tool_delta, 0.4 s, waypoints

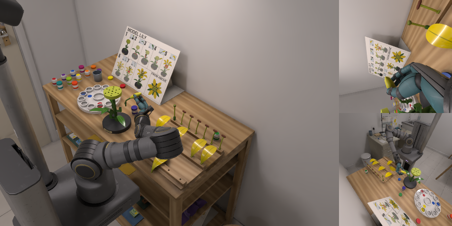R -147 847 1130, -52 -42 74, 41 64 65, 15, tips 12 27 105, 19 56 107, 4 53 106. Base. Camera 1022, 0 64 77, 100 0 0

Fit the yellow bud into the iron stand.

R477493509502501500486t500508498i500496499m500497499 B500500500
